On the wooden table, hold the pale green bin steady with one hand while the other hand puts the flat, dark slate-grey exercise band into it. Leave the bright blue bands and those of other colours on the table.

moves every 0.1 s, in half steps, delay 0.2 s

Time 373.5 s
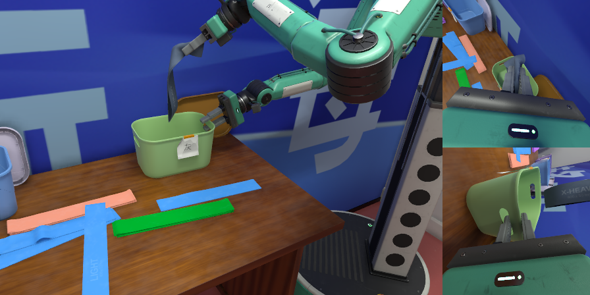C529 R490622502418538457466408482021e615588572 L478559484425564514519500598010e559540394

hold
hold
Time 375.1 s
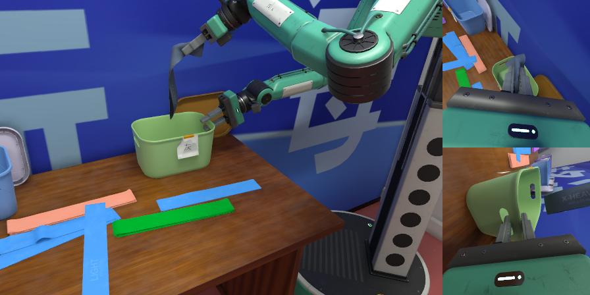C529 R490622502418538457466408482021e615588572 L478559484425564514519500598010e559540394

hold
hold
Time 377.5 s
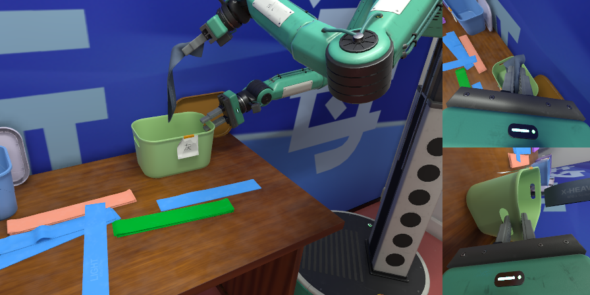C529 R490622502418538457466408482021e615588572 L478559484425564514519500598010e559540394

hold
hold
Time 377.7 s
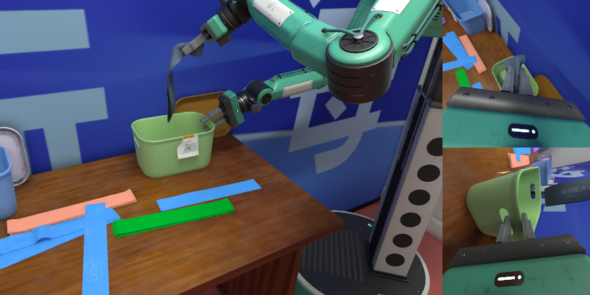C529 R490622502418538457466408482021e615588572 L478559484425564514519500598010e559540394

hold
L495530504498502494500
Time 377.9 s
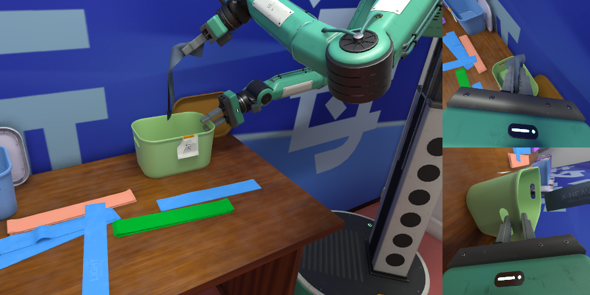C529 R490622502418538457466408482021e615588572 L478559484425564514519500598010e559540394

L486566508497502487500
L481588512498500484500
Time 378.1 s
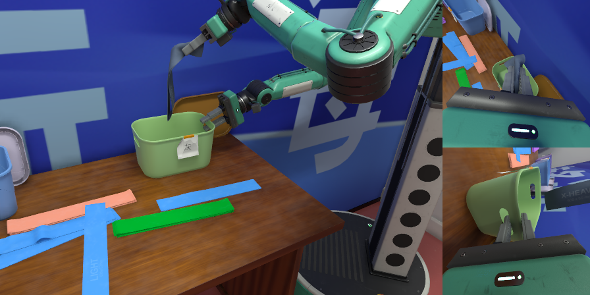C529 R490622502418538457466408482021e615588572 L477559484425565514519500598010e559540394

L481596512496500482500
L480598510496500482500
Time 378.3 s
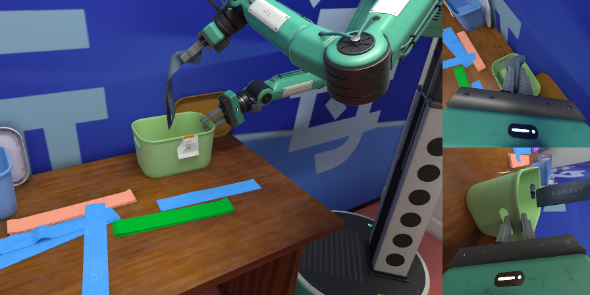C529 R490622502418538457466408482021e615588572 L475569485429569514519500598010e558543397

L480596510496500482500
L481596512496500482500
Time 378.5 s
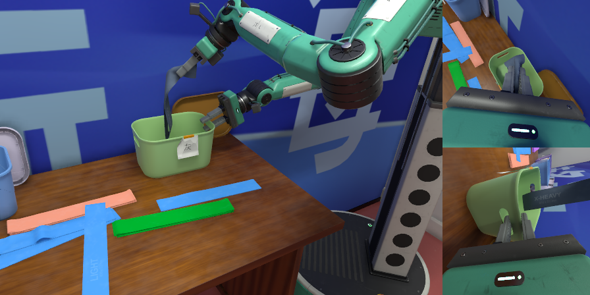C529 R490622502418538457466407482021e615588572 L472580486434574513519500598010e557546401

L480596513496500482500
L481594512496500482500
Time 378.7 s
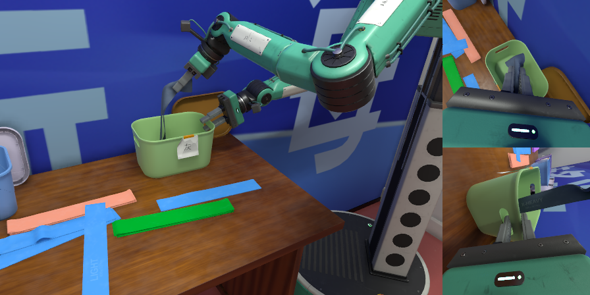C529 R490622502418538457466408482021e615588572 L470588487438578512519500598010e556548403

L480588510497500487500e489530547
L482578509498500491500e493530543
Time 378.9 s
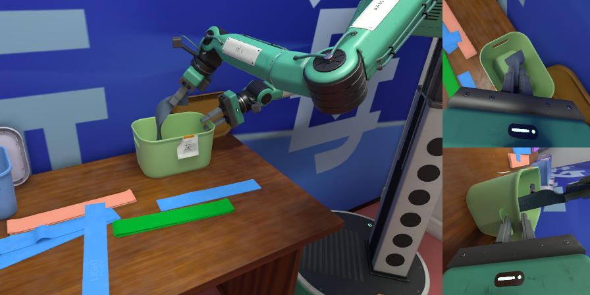C529 R490622502418538457466408482021e615588572 L468600488444582511519500598010e554551408

L486570508499500496500
L488558507
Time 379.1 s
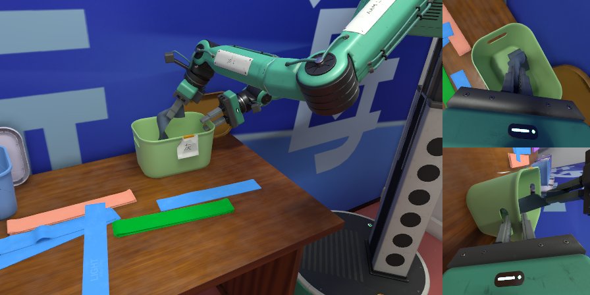C529 R490622502418538457466407482021e615588572 L465612490449586510519500598010e553555415

L489546506500500500540
L495526504500500500540
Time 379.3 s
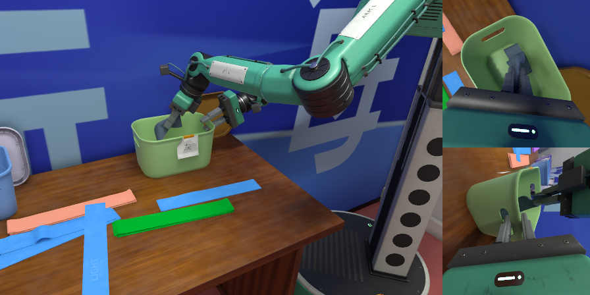C529 R490622502418538457466408482021e615588572 L463618490451586509519500598010e553557417

L501506502500500500540
L504496502500500500534
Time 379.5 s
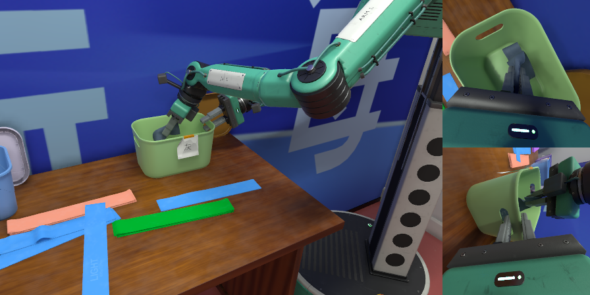C529 R490622502418538457466408482021e615588572 L462624491451587510519500598019e552558420

hold
L501498502
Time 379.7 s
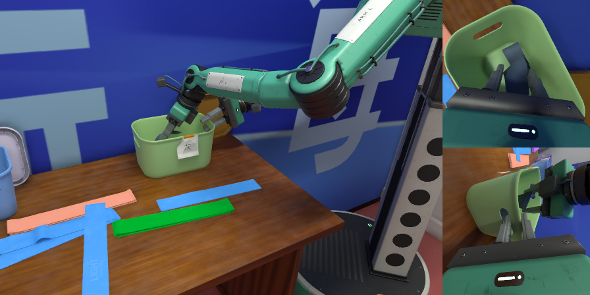C529 R490622502418538457466407482021e615588572 L461625491451587510519500598069e552559420

hold
hold
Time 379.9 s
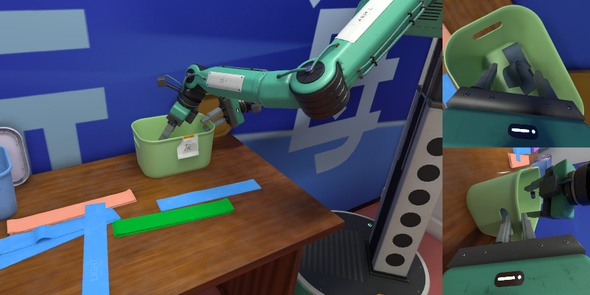C529 R490622502418538457466408482021e615588572 L461625491451587509519500598074e552559420

hold
hold
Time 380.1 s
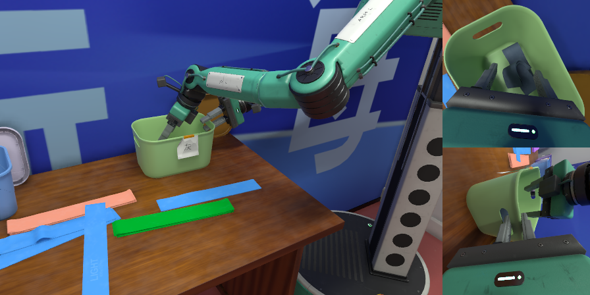C529 R490622502418538457466407482021e615588572 L461625491451587509519500598074e552559420

hold
L501496502
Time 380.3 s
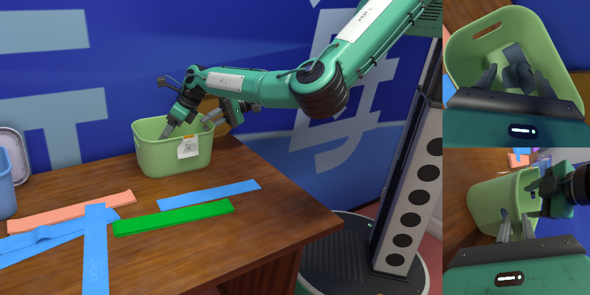C529 R490622502418538457466407482021e615588572 L461625491451587509519500598074e552559420

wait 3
L504464502
L504432502
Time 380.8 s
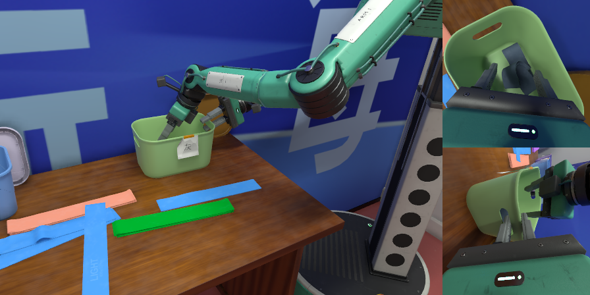C529 R490622502418538457466407482021e615588572 L461625491451587509519500598074e552559420

L505412496500496503500
R503496500500500500510 L505410491500492503466
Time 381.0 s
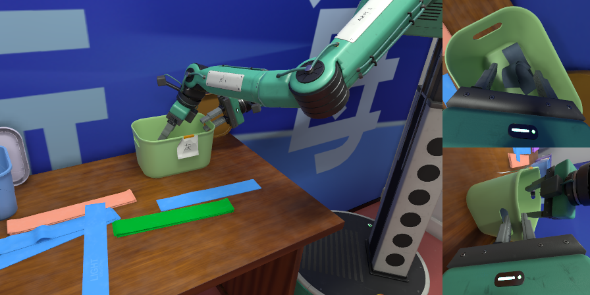C529 R490622502418538457466407482021e615588572 L461622491451587510519500598074e552558419

R503496500500500500508 L505434481501482507500
L506466472500474513500
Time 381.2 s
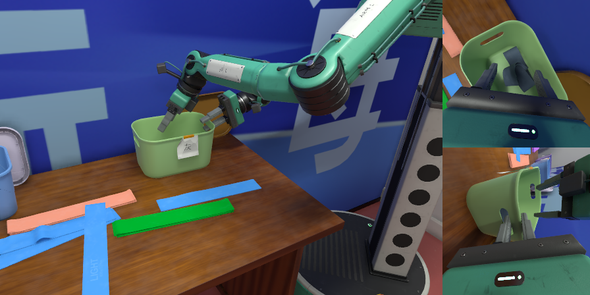C529 R490622502418538457466408482021e615588572 L462610491450586509517500598074e551553415

L507490467501470514500
R505498503 L507498467501470514500
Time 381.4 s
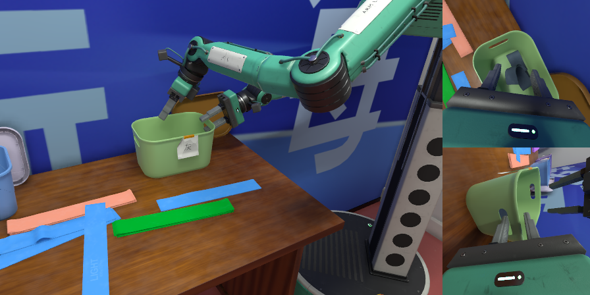C529 R490622502418538457466408482029e615588572 L462605489448585506512500599049e551553414

R527488515 L507500467498470514500
R549476527 L508498468498470514500
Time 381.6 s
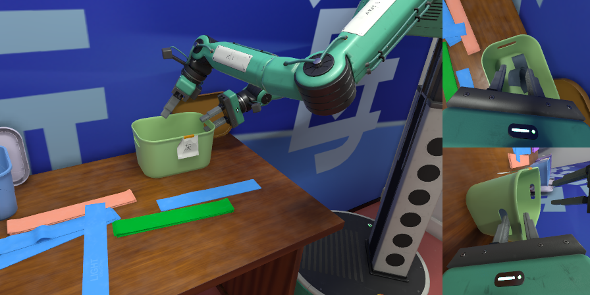C529 R490622502418538457466408482029e615588572 L463604484442581499498500600040e554555412

R563470535 L510496467501468514500
R566468535 L510498467501468514500e521522507
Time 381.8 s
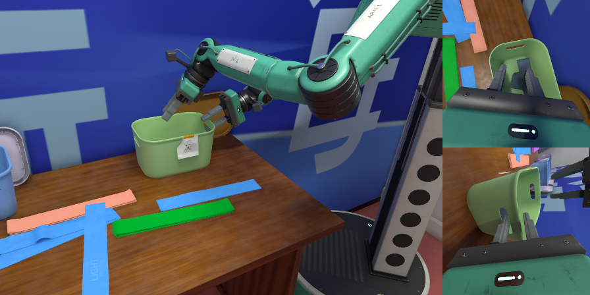C529 R494620504418538457466408482029e621590576 L463604480438578491486500599040e556556412

R556472530 L508500465500470516500
R544478524 L508502468498472514500
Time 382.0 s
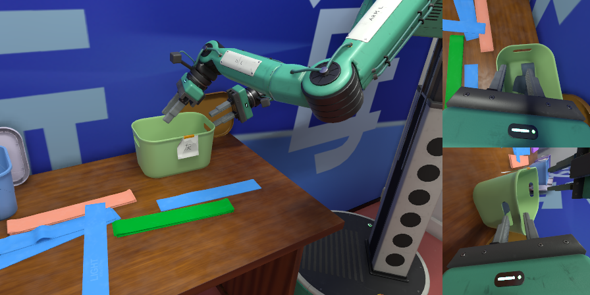C529 R499618507418538457466408482029e624591578 L464604477436576486477499597040e557557412

R525488513 L506512475500478510500
L505520483501484507500
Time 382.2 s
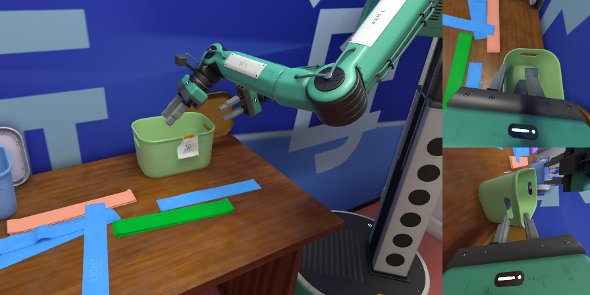C529 R506614510418538457466408482029e630592582 L465604473434572479466496594040e559560412

L504514492
R501498502 L504502499498498501500
